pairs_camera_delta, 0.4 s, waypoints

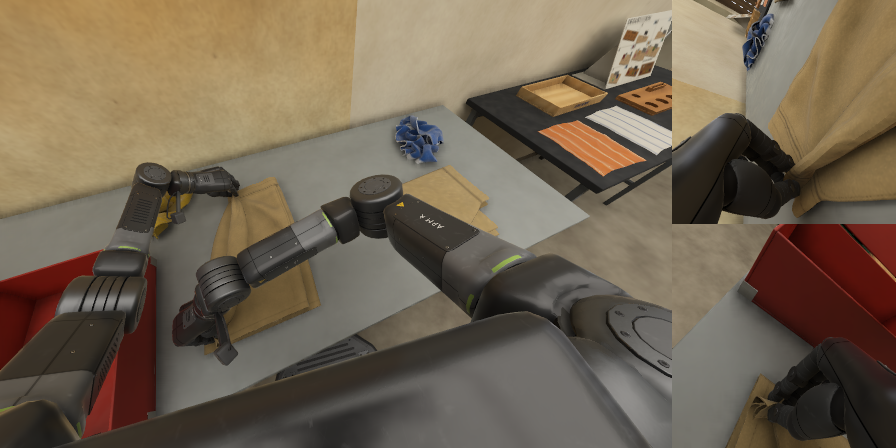R -278 252 505, 0 56 83, -93 31 -21, 0, tips 15 37 125, 22 51 126, 3 52 127, -13 47 122, -28 49 109. L -344 -102 743, 2 13 99, -93 37 -3, 0, tips 16 -38 125, 22 -54 127, 4 -52 127, -12 -47 122, -28 -49 109. Base. Head -14 54. Camera 595, 1 -56 -83

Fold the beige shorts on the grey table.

R: position x=+26 y=-28 z=-24 rotation rx=+0.0 ry=+0.6 rz=+0.8 thumb thumb_x=+6 thumb_y=+45 thumb_z=-26 index index_x=-4 index_y=-25 index_z=-13 middle middle_x=+2 middle_y=-15 middle_z=-8 ring ring_x=+0 ring_y=+0 ring_z=+0 little little_x=+0 little_y=+0 little_z=+0 | L: position x=+11 y=-13 z=-10 rotation rx=-0.1 ry=-2.5 rz=-0.5 thumb thumb_x=+5 thumb_y=-42 thumb_z=-24 index index_x=-4 index_y=+27 index_z=-13 middle middle_x=+1 middle_y=+14 middle_z=-8 ring ring_x=+0 ring_y=+0 ring_z=+0 little little_x=+0 little_y=+0 little_z=+0 | base forward=+0 left=+0 turn_left=+0.0
